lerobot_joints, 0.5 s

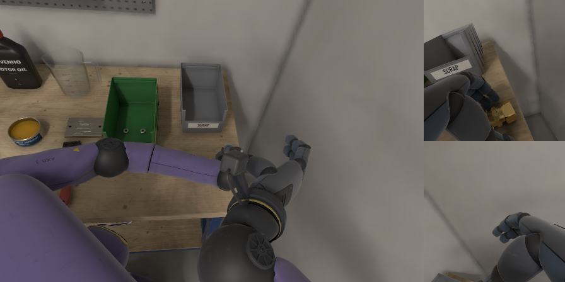R joints 116 44 -66 130 -118 92 -33, 455 -114 1338, 54 70 -46, 77 -63 -5, 83, tips 17 -11 104, 26 92 107, 7 92 107. L joints 77 -10 -86 47 28 -84 126, 646 -6 917, 32 -16 -93, -55 -83 -4, 53, tips 17 -6 106, 26 -74 106, 7 -74 106. Torso joints 361. Camera 210 -172 1669, 50 30 -81, 64 -76 11
{"right_j1.pos": 115.7, "right_j2.pos": 43.6, "right_j3.pos": -66.2, "right_j4.pos": 130.1, "right_j5.pos": -118.4, "right_j6.pos": 91.7, "right_j7.pos": -33.2, "right_grip.pos": 100, "right_thumb_x.pos": 16.7, "right_thumb_y.pos": -10.8, "right_thumb_z.pos": 104.2, "right_index_x.pos": 26.3, "right_index_y.pos": 91.7, "right_index_z.pos": 106.6, "right_middle_x.pos": 7.2, "right_middle_y.pos": 91.7, "right_middle_z.pos": 106.6, "left_j1.pos": 76.7, "left_j2.pos": -9.5, "left_j3.pos": -86.3, "left_j4.pos": 46.9, "left_j5.pos": 27.7, "left_j6.pos": -84.1, "left_j7.pos": 125.5, "left_grip.pos": 64, "left_thumb_x.pos": 17.0, "left_thumb_y.pos": -6.0, "left_thumb_z.pos": 105.6, "left_index_x.pos": 26.3, "left_index_y.pos": -74.4, "left_index_z.pos": 106.4, "left_middle_x.pos": 7.2, "left_middle_y.pos": -74.4, "left_middle_z.pos": 106.4, "t1.pos": 361.2}

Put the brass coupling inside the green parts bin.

{"right_j1.pos": 115.7, "right_j2.pos": 43.6, "right_j3.pos": -66.1, "right_j4.pos": 130.1, "right_j5.pos": -118.3, "right_j6.pos": 91.7, "right_j7.pos": -33.2, "right_grip.pos": 100, "right_thumb_x.pos": 16.7, "right_thumb_y.pos": -10.8, "right_thumb_z.pos": 104.2, "right_index_x.pos": 26.3, "right_index_y.pos": 91.7, "right_index_z.pos": 106.6, "right_middle_x.pos": 7.2, "right_middle_y.pos": 91.7, "right_middle_z.pos": 106.6, "left_j1.pos": 76.5, "left_j2.pos": -9.5, "left_j3.pos": -86.3, "left_j4.pos": 46.9, "left_j5.pos": 27.8, "left_j6.pos": -84.0, "left_j7.pos": 125.5, "left_grip.pos": 46, "left_thumb_x.pos": 17.2, "left_thumb_y.pos": -13.2, "left_thumb_z.pos": 105.6, "left_index_x.pos": 26.3, "left_index_y.pos": -67.4, "left_index_z.pos": 106.5, "left_middle_x.pos": 7.2, "left_middle_y.pos": -67.4, "left_middle_z.pos": 106.5, "t1.pos": 360.9}
